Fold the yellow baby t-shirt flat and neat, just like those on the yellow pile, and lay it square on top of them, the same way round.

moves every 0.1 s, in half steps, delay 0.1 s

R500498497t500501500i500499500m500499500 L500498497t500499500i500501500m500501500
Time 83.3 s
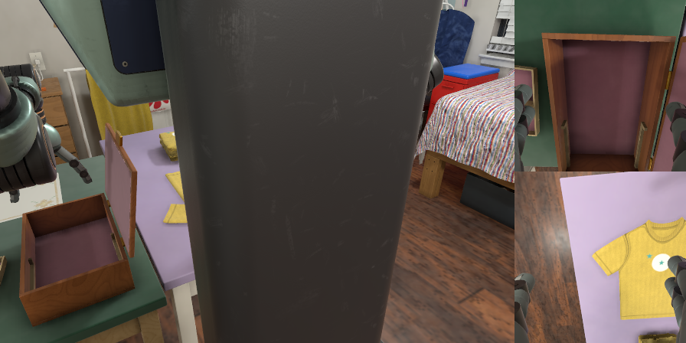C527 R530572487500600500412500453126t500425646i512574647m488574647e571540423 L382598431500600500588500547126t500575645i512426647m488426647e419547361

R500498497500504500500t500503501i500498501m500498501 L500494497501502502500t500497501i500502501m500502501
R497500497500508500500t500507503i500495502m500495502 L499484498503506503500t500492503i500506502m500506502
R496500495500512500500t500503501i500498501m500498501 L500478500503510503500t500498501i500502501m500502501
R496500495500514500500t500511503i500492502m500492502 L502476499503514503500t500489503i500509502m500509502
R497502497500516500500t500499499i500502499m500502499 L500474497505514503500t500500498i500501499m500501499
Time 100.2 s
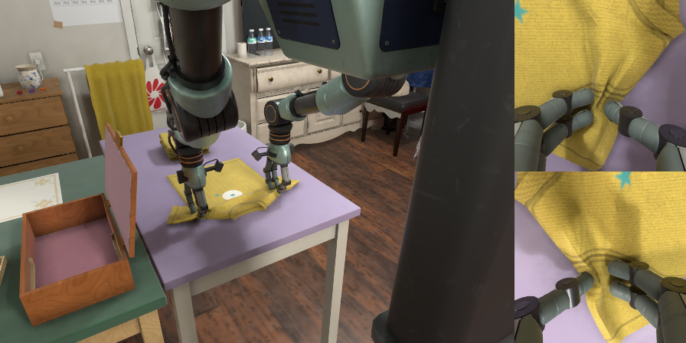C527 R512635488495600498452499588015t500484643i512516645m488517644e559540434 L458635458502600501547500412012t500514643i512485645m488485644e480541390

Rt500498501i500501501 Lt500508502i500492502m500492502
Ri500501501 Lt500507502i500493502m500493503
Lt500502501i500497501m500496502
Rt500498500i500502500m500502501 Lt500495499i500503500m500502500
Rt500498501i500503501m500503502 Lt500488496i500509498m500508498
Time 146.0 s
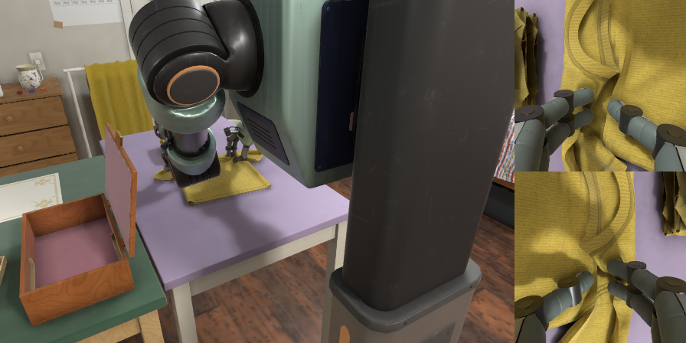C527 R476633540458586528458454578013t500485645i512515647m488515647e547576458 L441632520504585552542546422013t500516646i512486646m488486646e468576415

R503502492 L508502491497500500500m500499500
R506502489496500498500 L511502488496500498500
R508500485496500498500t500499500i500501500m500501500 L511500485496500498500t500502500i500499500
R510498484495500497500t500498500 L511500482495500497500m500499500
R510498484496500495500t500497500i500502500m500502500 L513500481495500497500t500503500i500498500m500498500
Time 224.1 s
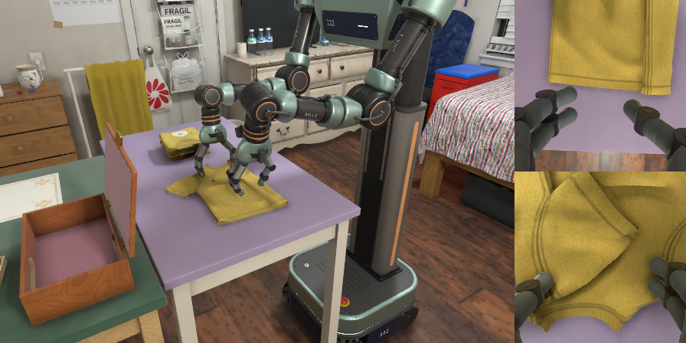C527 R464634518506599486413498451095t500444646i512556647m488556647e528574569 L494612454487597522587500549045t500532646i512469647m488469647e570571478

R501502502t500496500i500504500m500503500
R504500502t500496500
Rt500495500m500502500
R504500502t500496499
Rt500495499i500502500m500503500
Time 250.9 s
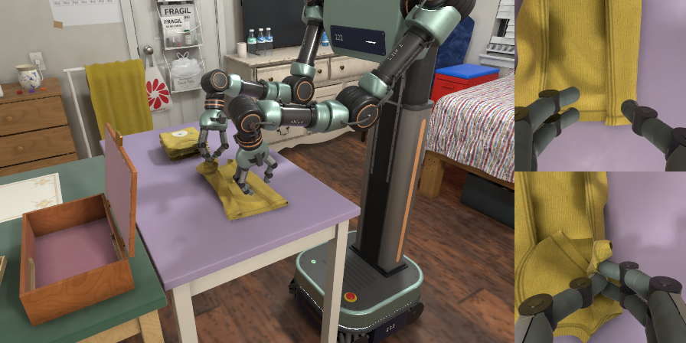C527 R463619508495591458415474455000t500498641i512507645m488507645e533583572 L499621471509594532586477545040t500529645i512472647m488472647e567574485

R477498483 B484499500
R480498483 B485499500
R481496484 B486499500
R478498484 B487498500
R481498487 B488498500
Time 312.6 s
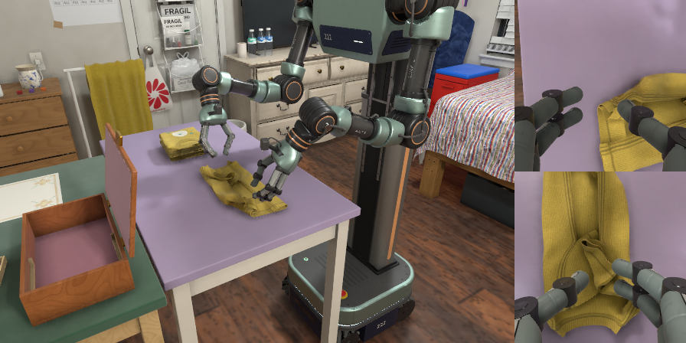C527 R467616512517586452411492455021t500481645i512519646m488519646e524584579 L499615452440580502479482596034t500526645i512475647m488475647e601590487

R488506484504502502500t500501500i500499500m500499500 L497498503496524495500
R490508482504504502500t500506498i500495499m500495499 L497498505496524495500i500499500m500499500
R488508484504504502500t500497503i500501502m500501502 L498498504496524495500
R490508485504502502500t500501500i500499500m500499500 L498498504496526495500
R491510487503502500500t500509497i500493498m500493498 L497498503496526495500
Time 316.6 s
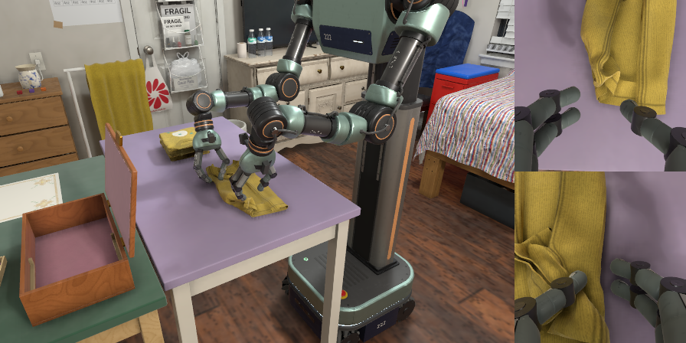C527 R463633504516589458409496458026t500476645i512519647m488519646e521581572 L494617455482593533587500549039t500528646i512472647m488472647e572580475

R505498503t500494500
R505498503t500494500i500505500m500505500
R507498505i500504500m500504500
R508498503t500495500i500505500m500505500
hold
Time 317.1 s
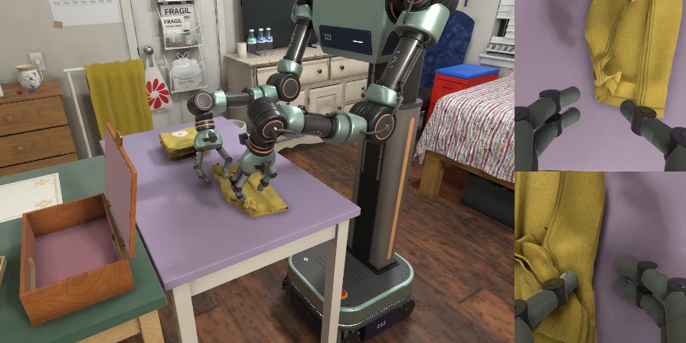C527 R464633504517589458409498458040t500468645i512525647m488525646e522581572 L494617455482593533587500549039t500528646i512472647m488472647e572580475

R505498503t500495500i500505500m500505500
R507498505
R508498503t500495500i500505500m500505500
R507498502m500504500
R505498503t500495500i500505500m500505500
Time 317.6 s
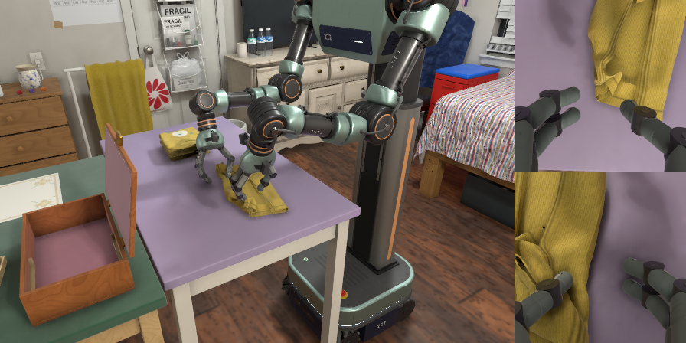C527 R466633505517589458409498458051t500463645i512531647m488531646e523582572 L494617455482593533587500549039t500528646i512472647m488472647e572580475

R507498505502500499500
R507498505t500495500i500505500m500505500
R507498502t500496500
R507498502i500505500m500505500
R505498503i500504500m500504500
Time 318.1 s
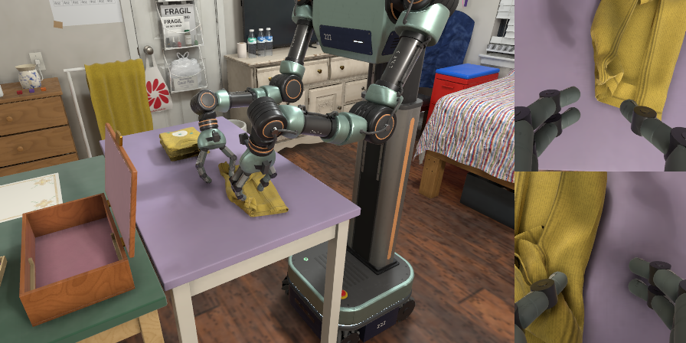C527 R467633505518589459409499458063t500457645i512537647m488537646e524582573 L494617455482593533587500549039t500528646i512472647m488472647e572580475

R507498505t500498500i500506500m500505500
R507498505i500504500m500504500
R507498502500500497500t500497501i500505500m500505500
R507498502m500504500
R505498503t500497500i500504500m500504500
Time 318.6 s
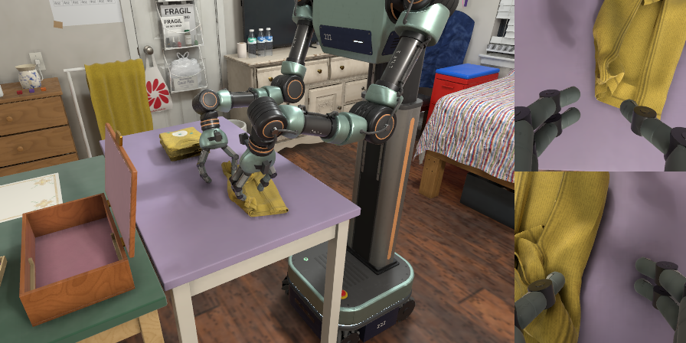C527 R469633506519589459409500458071t500455645i512544647m488543647e525583573 L494617455482593533587500549039t500528646i512472647m488472647e572580475

R507498505t500496500i500504500m500504500
R505496503t500495500i500504500m500504500
R505498503t500495500i500504500m500504500
R508498503502500499500i500504500m500504500
R508498503t500496500i500505500m500505500
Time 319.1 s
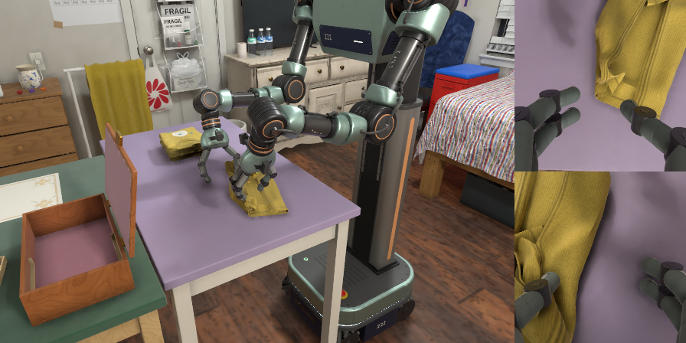C527 R470633507519589459409500458082t500450646i512549647m488549647e526583573 L494617455482593533587500549039t500528646i512472647m488472647e572580475

R505498503
hold
Rm500501500
R501498502
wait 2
R501494502 L500498506
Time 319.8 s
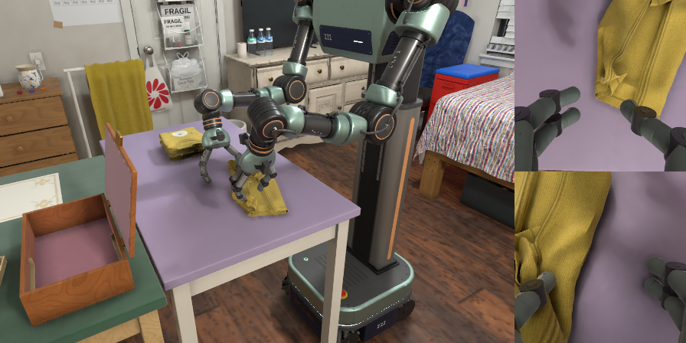C527 R471633507519589459409501458089t500447646i512553647m488553647e527583573 L494617455482593533587500549039t500528646i512472647m488472647e572580475

R501492502497500500500i500499500 L497498508501500502500
R500490500 L495498510
R500488503 L494500511501502502500i500501500m500501500
R498486501497502500500 L495500512503504500500
R501488502496502498500t500501500i500501500 L495498512504502502500t500499500
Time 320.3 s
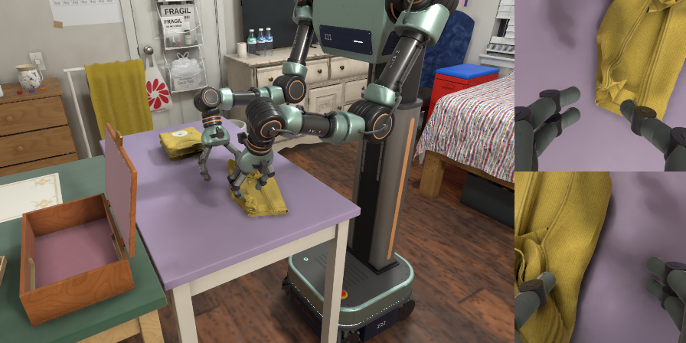C527 R470631507519588458409500459089t500446646i512552647m488553647e526584574 L493617457482592535588500548039t500528646i512473647m488473647e571580476

R501486502i500499500m500499500 L492498515504502502500
R500484503497500500500i500500499 L490500516503502503500
R498484504496502498500t500504500i500497500m500497500 L490500516503504503500t500499500
R500486506496502498500t500503500m500497500 L492500518504504502500i500502500m500502500
R500484506497502500500t500504500i500496500m500496500 L489498518504502502500t500499500m500501500
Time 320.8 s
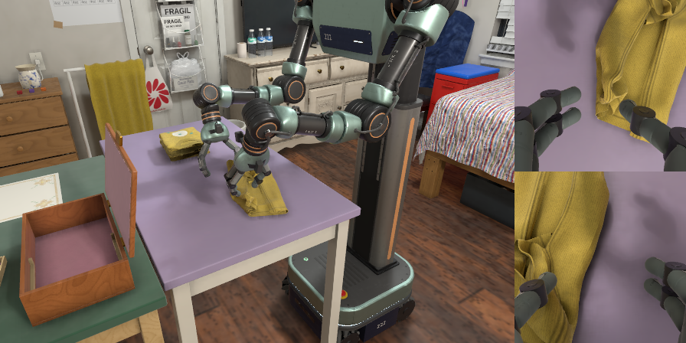C527 R470627507520587454408500460084t500449646i512551647m488551647e526584575 L490617461481590538589500546037t500527646i512473647m488474647e569579477

R502484509500504500500t500512500i500490500m500490500 L489498518504502502500m500502500
R505484512501506502500t500502500i500495500m500495500 L489498518504504502500t500499500
R505484515501506502500t500504500i500495500m500495500 L490500519503504503500i500501500
R507484518500504500500t500503500i500495500m500495500 L492500518503502503500t500499500
R510484523500504500500t500502500i500495500m500495500 L492500518504502502500i500501500m500501500
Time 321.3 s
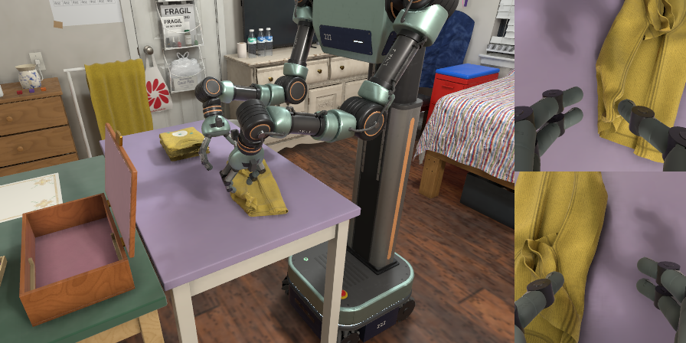C527 R470623511517587454407500464070t500456646i512543647m488543647e528585578 L487618466480589542590500543034t500526646i512475647m488475647e567579479

R509486526500504500500t500499500i500497500m500497500 L489498518504504502500t500499500
R509486526502504499500t500506500i500495500m500495500 L489500518504504502500i500501500m500502500
R511486528502504499500t500510500i500495500m500495500 L490500516504502502500t500499500m500501500
R511488528500504500500t500511500i500491500m500491500 L492500515503502503500i500501500m500501500
R511490528500504500500t500505500i500495500m500495500 L493500514503502503500t500499500
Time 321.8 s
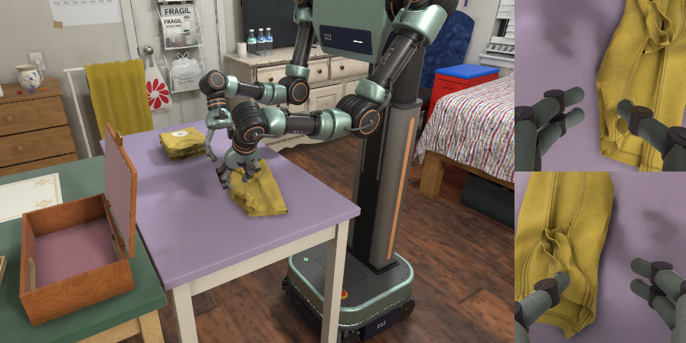C527 R473620518516587454405500468054t500465646i512536647m488536647e531587583 L483618470480587546591500541031t500525645i512476647m488477647e565578481

R511490528501504502500t500506500i500495500m500495500 L493500514504502502500i500501500m500501500
R512490526t500506500i500495500m500495500 L494498511t500499500
R511490522500502500500i500495500m500495500 L494498511501502502500
R510492521500502500500t500504500i500495500m500495500 L496498511501502502500
R507494518500502500500t500504499m500498500 L497498508501502502500
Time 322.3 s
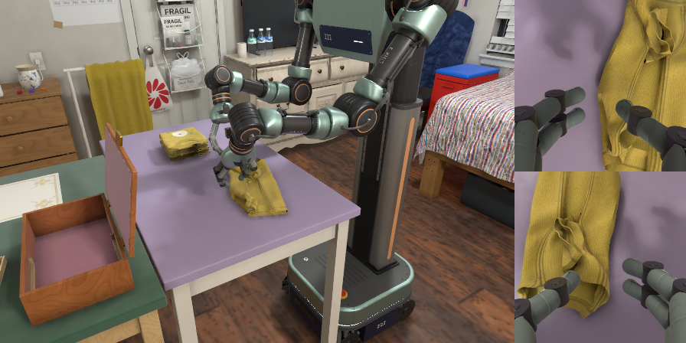C527 R475618524514588454405499470039t500472646i512528647m488529647e534589589 L481618473480585548592500539029t500524645i512477647m488478647e564577482

R505496512t500510497i500493498m500493498
Rt500501500i500498500m500497500 L501498502
Rm500498500
hold
B500501500
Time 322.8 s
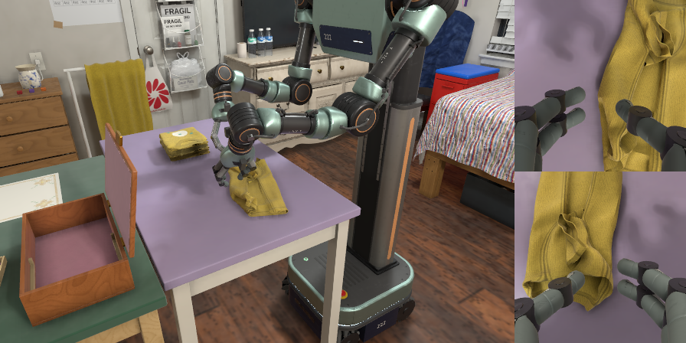C527 R476618526514588454404500471033t500475646i512525647m488525646e534589590 L481618474480585548592500539029t500524645i512477647m488478647e563577482

Rt500499500 L501498502 B497509500
B493523500
B489535500
B488538500
B490531500
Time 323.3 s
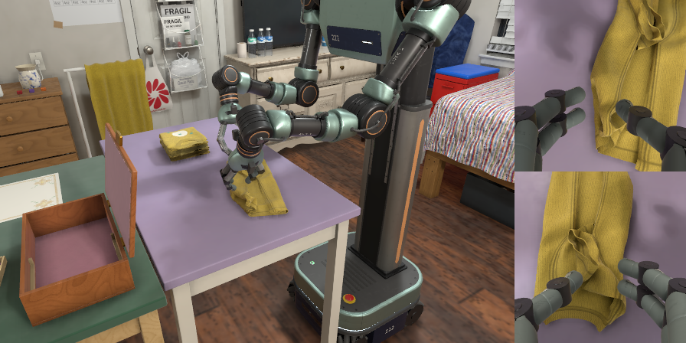C527 R486617516514588454404500471034t500474646i512525647m488525646e544589581 L491618464480585548592500539029t500524645i512477647m488478647e573577473

B495516500
hold
hold
hold
hold
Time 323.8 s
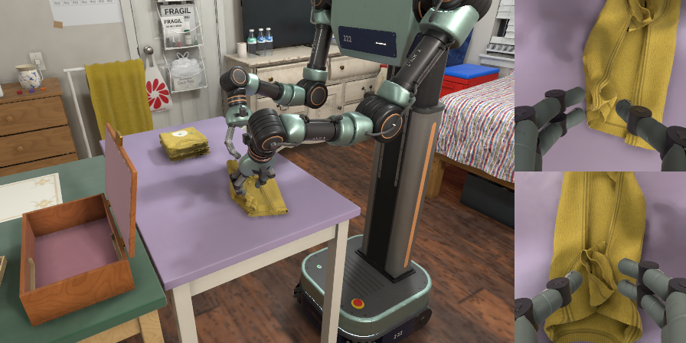C527 R487618515514587453404500471034t500474646i512525647m488525646e546589579 L492618463480585548592500539029t500524645i512477647m488478647e576577470

L512498492501500502500
hold
hold
hold
hold
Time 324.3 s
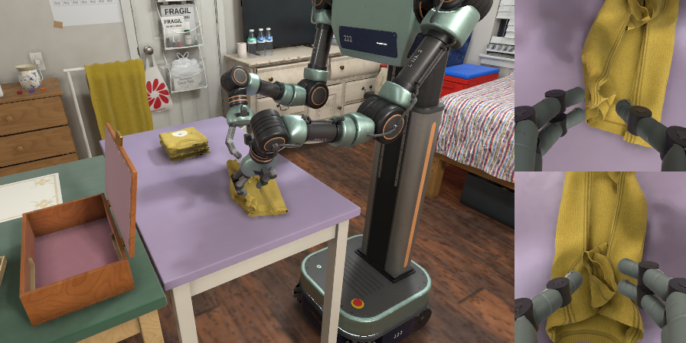C527 R488618514514588454404500471034t500474646i512525647m488525646e547589578 L494618462480585549592500539029t500524645i512477647m488478647e576577470

R503500503500498503500t500498500i500501500m500502500 L501498502
R505500503t500496500i500503500m500504500 L503500503497500500500
R507500505500496506500 L503502503497498500500
R505502506501494507500t500497500i500504500m500504500 L501502504497498500500
R507504508501494507500t500497500i500504500m500503500 L500504503496498498500
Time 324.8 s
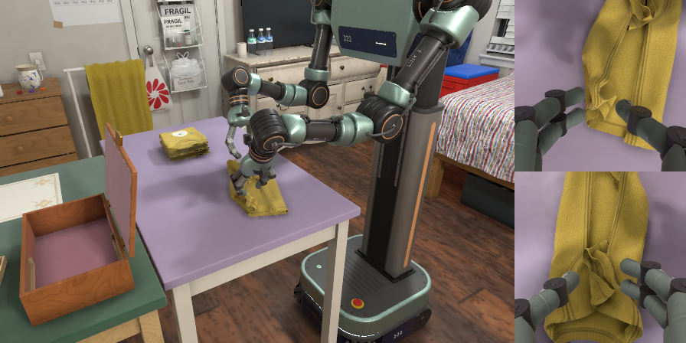C527 R489618515512588454405496468041t500470646i512528647m488529646e548590579 L494619462479586547592500539029t500524645i512477647m488478647e576577471

R507506508499494508500t500497500i500504500m500504500 L498504504t500499500i500501500
R507506508499494508500t500495500i500505500m500505500 L500504506496498498500
R507506508499494508500 L500504506496498498500
R507508508499492508500t500494500i500506500m500506500 L500506506496498498500
R505508506501492510500t500496500i500504500m500503500 L500508503496498498500m500501500
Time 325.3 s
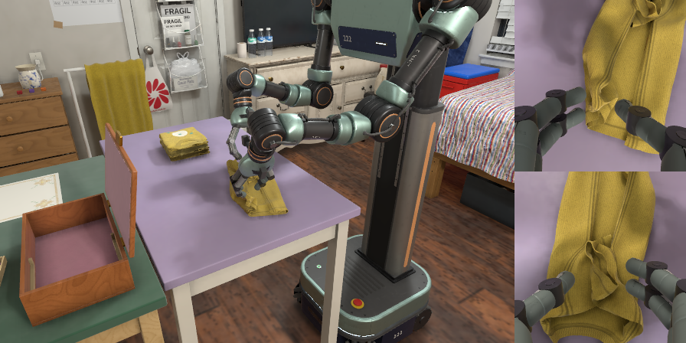C527 R490620517508589454408489462052t500465646i512534647m488534646e552590581 L493621463480588544591500541028t500523645i512478647m488478647e576577473

R505510506499492511500t500494500i500507500m500506500 L501510504496498498500
R507512505499492511500t500497500i500504500m500504500 L500510506495498497500
R505512506499492511500t500493500i500507500m500508500 L500508506495496497500
R505512503501492510500t500496500i500503500m500504500 L498508504494496500500
R504512502501494507500t500495500i500505500m500505500 L500510503
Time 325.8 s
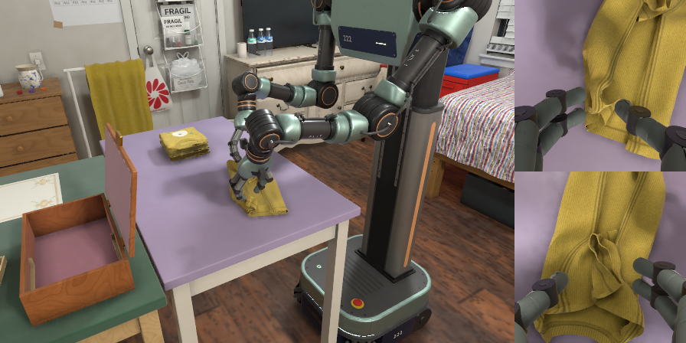C527 R491624518502589455413480455068t500457646i512542647m488542646e557591582 L492624464481590539590500543028t500523645i512478647m488479647e575577476

R504512502t500497500m500503500 L501510502497500500500
R504512502 L503512503499500498500
R503514500t500498500i500502500m500502500 L501512504
R501514502 L500510503
R501512502 L500508503
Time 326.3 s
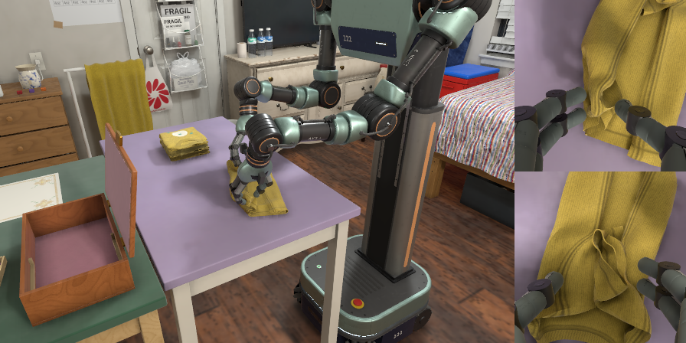C527 R491628518502589455414479454074t500454646i512545647m488545647e559591582 L492628465482591538590500544028t500523645i512478647m488479647e575577477

R503510500 L500508503
R503510500i500501500 L501508502
R501508502 L501506502
R501506502 L501506502
R501504502
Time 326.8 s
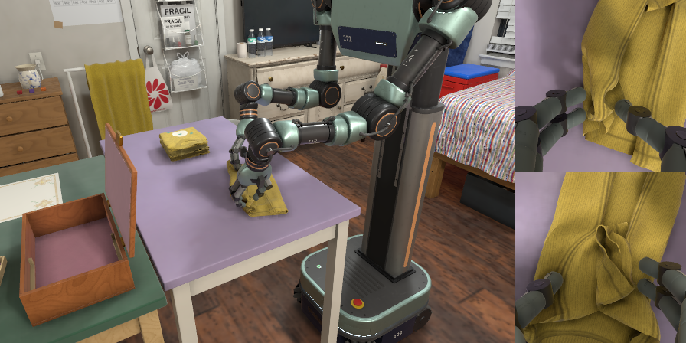C527 R492631518502589455414479454075t500454646i512546647m488545646e559591583 L492630465481591538590500544028t500523645i512478647m488479647e575577477

hold
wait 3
R504498502t500503500i500498500m500497500 Lt500498499i500502499m500502499
R507498502498500501500t500511499i500492500m500491500 Lt500493498i500506498m500506498
R507498502t500521497i500484499m500483499 Lt500498499i500502499m500502499
R507498502500500503500t500530493i500476496m500476496 Lt500490497i500508498m500508498
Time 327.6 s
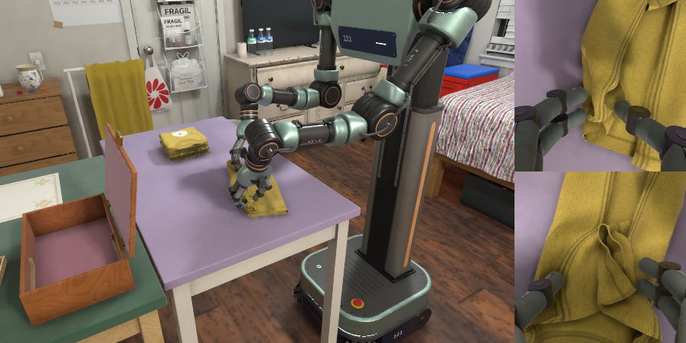C527 R492631518502589454414478454065t500459645i512542647m488541647e560591583 L492630465481591538590500544021t500520644i512481646m488481646e575577477

R505500503500500503500t500525494i500478496m500478496 Lt500482492i500515495m500515495
R507500505t500515496 Lt500476489i500519493m500519493
R507498505498500501500t500500501i500497500m500498500 Lt500481491i500516494m500516494
R507498502t500490504i500506502m500506502 L500498500t500488495i500512496m500512496
R507500502500500503500t500479506i500515504m500516504 Lt500488495
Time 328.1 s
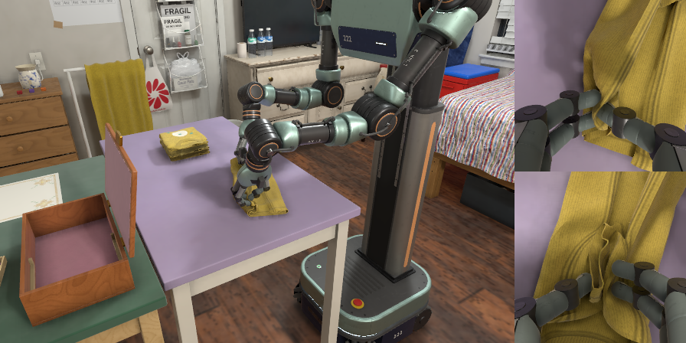C527 R493631519500589454414476454017t500485640i512519643m488519643e563591584 L492630465482591538590500544000t500505639i512493642m488493642e575577476

R507500502t500487504i500508503m500509503 Li500512495m500512495
R507498502498500501500t500490502i500508501m500508501 Lt500486493i500513494m500513494
R505498503t500498500i500501500m500501500 Li500514494m500514494
R505500503498500501500
R505500503500500503500t500503500i500497500m500497500 Lt500486493
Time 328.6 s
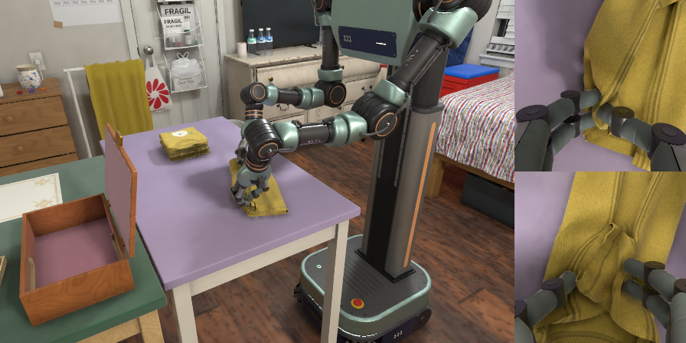C527 R495632520499588453415475455046t500468645i512531647m488531646e565591585 L492630465481591538590500544000t500505640i512493644m488493644e575577476

R508498503498500504500t500510498i500493499m500493499 Lt500485492i500515493m500515493
R508498503t500520494i500485496m500485496
R505500503497500503500t500528489i500478493m500478493 Lt500484492
R505500503498500504500t500523491i500480494m500480494
R507498505497500505500t500513496i500487497m500487497 Lt500484491
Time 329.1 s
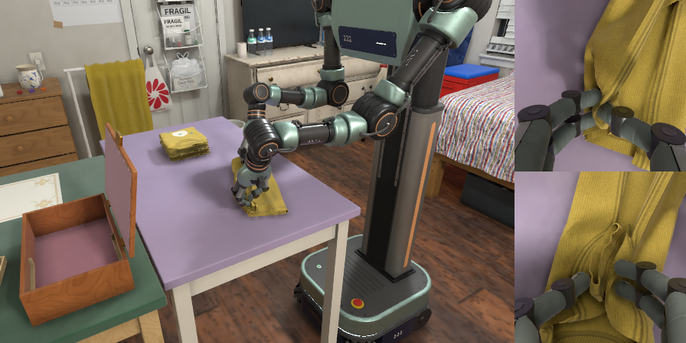C527 R496632520496588452415472455006t500491638i512514642m488514642e568591587 L492630465481591538590500544000t500504641i512493644m488493644e575577476

R508498503497500505500t500501503i500496501m500496501 Lt500484491i500516492m500516492
R508498503498500507500t500496505i500500502m500500502
R508500503497500508500t500495505i500501502m500501502
R508500503495500510500t500493504i500503502m500502502
R507500505495500510500t500492504i500505503m500504503
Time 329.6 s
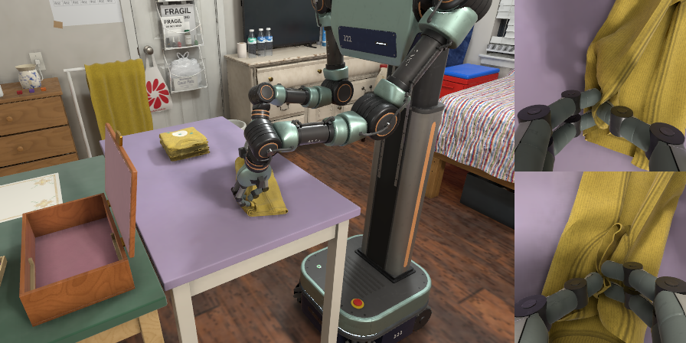C527 R497632521491586449417465456001t500492641i512510644m488511644e573590589 L492630465481591538590500544000t500504641i512493645m488493644e575577476

R507498505495500510500t500491503i500506502m500505502
R508498503495500510500i500505502
R506498500495500507500
R503500500t500498501
hold
